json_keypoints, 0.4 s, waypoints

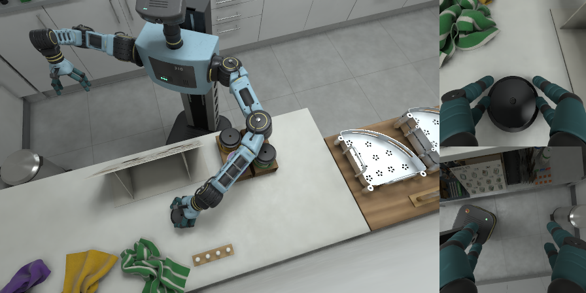R 287 -404 184, 24 12 -96, 42 -91 -1, 103, tips 19 -60 131, 19 60 132, -19 60 131, -19 -60 131. L 647 188 33, 35 -54 -77, -84 -54 0, 58, tips 19 37 131, 19 -36 131, -19 -44 131, -19 45 131. Base. Camera 764 413 1087, -39 -13 -91, -29 96 -2
{"right": {"points": [257.7, -418.4, 299.0, 261.2, -347.8, 184.1, 312.8, -459.8, 183.1], "thumb": [18.7, -59.9, 131.3], "index": [18.6, 59.7, 131.5], "middle": [-18.6, 60.2, 130.9], "ring": [-18.6, -59.5, 131.1]}, "left": {"points": [604.9, 253.0, 125.0, 614.0, 167.2, 33.1, 679.2, 209.2, 33.0], "thumb": [18.7, 37.4, 131.1], "index": [18.6, -36.3, 130.8], "middle": [-18.6, -43.6, 130.9], "ring": [-18.6, 44.6, 131.0]}, "base": [0.0, 0.0, 0.000]}

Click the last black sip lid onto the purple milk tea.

{"right": {"points": [257.5, -418.3, 299.1, 261.0, -347.5, 184.2, 312.8, -459.9, 183.1], "thumb": [18.6, -60.1, 131.3], "index": [18.6, 60.0, 131.4], "middle": [-18.6, 60.0, 130.9], "ring": [-18.6, -59.3, 131.2]}, "left": {"points": [596.7, 262.1, 145.0, 606.3, 176.7, 52.3, 672.4, 221.0, 52.5], "thumb": [18.7, 38.0, 130.9], "index": [18.6, -38.0, 130.8], "middle": [-18.6, -28.8, 130.0], "ring": [-18.6, 28.3, 130.0]}}
